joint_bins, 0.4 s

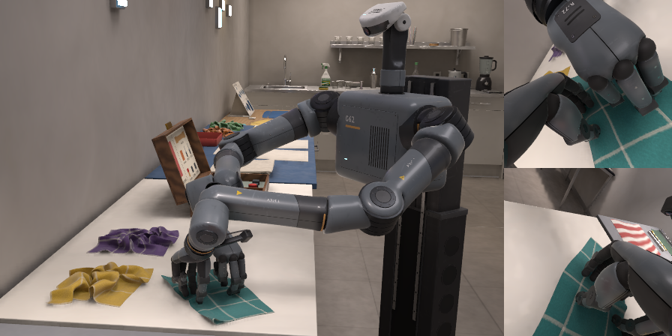R joints 58 35 -63 88 88 -57 -37, 560 39 867, 1 0 -100, -1 100 0, 29, tips 17 23 124, 25 68 125, 6 70 125, -13 40 66. L joints 55 22 -38 61 81 -75 -59, 650 41 867, 0 -1 -100, -1 100 -1, 31, tips 17 -22 123, 26 -70 125, 6 -70 124, -13 -40 66. Torso joints 663. Base. Camera 1170 1134 1415, -51 -83 -21, -86 52 1

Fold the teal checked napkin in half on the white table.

128 128 128 128 128 128 128 32 128 133 128 127 122 128 128 122 128 128 128 128 128 128 128 128 128 128 128 50 128 124 128 128 131 128 128 133 128 128 128 128 128 128 128 128
